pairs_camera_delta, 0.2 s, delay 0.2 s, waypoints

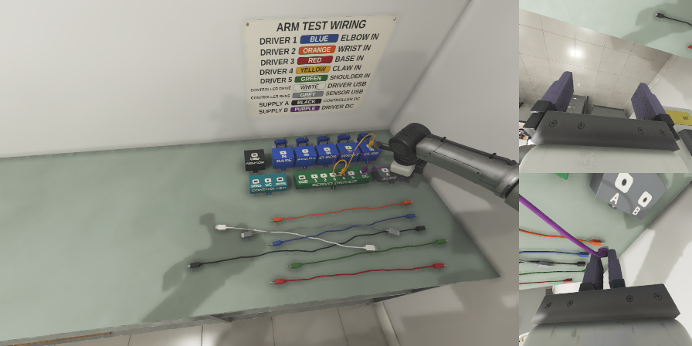R 485 10 678, 43 57 70, 64 -74 21, 12. L -386 148 205, 0 62 79, 98 -14 11, 94. Base. Head -10 52. Camera 1471, 0 -62 -79

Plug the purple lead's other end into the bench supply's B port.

R: position x=+28 y=-29 z=+6 rotation rx=+17.6 ry=-4.3 rz=+23.9 grip=-12 | L: position x=+0 y=+0 z=-1 | base forward=+1 left=+0 turn_left=+0.0 | head pan=+0.7 tilt=+0.0
